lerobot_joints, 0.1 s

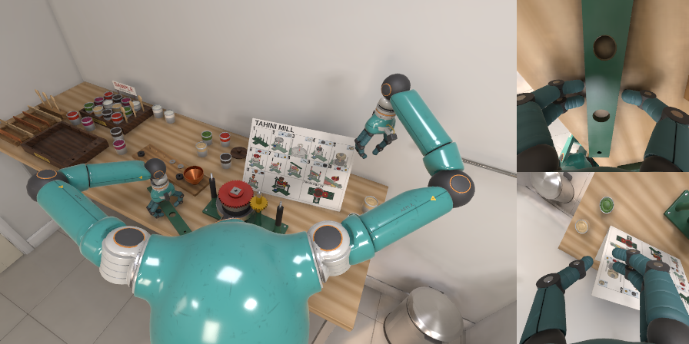R joints 103 99 -64 93 109 -112 -76, 399 -450 313, 0 0 -100, -15 99 0, 27, tips 0 -23 146, 12 21 146, -12 22 147. L joints 83 77 -84 117 -95 71 6, 408 269 0, 1 0 -100, 59 -80 0, 48, tips 0 33 130, 12 -32 131, -12 -32 131. Torso joints 468. Base. Camera -296 -36 926, 70 -5 -71, -4 -100 3
{"right_j1.pos": 103.2, "right_j2.pos": 98.7, "right_j3.pos": -64.2, "right_j4.pos": 92.6, "right_j5.pos": 108.8, "right_j6.pos": -111.8, "right_j7.pos": -76.2, "right_grip.pos": 22, "right_thumb_x.pos": 0.0, "right_thumb_y.pos": -22.8, "right_thumb_z.pos": 145.6, "right_index_x.pos": 11.5, "right_index_y.pos": 21.1, "right_index_z.pos": 146.1, "right_middle_x.pos": -11.5, "right_middle_y.pos": 21.8, "right_middle_z.pos": 146.7, "left_j1.pos": 82.9, "left_j2.pos": 76.6, "left_j3.pos": -83.7, "left_j4.pos": 117.0, "left_j5.pos": -94.8, "left_j6.pos": 70.8, "left_j7.pos": 6.0, "left_grip.pos": 38, "left_thumb_x.pos": 0.0, "left_thumb_y.pos": 33.4, "left_thumb_z.pos": 129.8, "left_index_x.pos": 11.5, "left_index_y.pos": -31.6, "left_index_z.pos": 130.7, "left_middle_x.pos": -11.5, "left_middle_y.pos": -32.2, "left_middle_z.pos": 130.5, "t1.pos": 467.8, "forward.pos": 0.0, "left.pos": 0.0, "turn_left.pos": 0.0}

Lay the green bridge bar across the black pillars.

{"right_j1.pos": 103.2, "right_j2.pos": 98.6, "right_j3.pos": -64.2, "right_j4.pos": 92.6, "right_j5.pos": 108.8, "right_j6.pos": -111.8, "right_j7.pos": -76.2, "right_grip.pos": 22, "right_thumb_x.pos": 0.0, "right_thumb_y.pos": -23.2, "right_thumb_z.pos": 145.5, "right_index_x.pos": 11.5, "right_index_y.pos": 21.3, "right_index_z.pos": 146.2, "right_middle_x.pos": -11.5, "right_middle_y.pos": 21.7, "right_middle_z.pos": 146.7, "left_j1.pos": 82.9, "left_j2.pos": 76.7, "left_j3.pos": -83.7, "left_j4.pos": 117.0, "left_j5.pos": -94.9, "left_j6.pos": 70.8, "left_j7.pos": 6.0, "left_grip.pos": 31, "left_thumb_x.pos": 0.0, "left_thumb_y.pos": 28.4, "left_thumb_z.pos": 129.8, "left_index_x.pos": 11.5, "left_index_y.pos": -26.6, "left_index_z.pos": 130.7, "left_middle_x.pos": -11.5, "left_middle_y.pos": -27.1, "left_middle_z.pos": 130.5, "t1.pos": 467.8, "forward.pos": 0.0, "left.pos": 0.2, "turn_left.pos": 0.0}
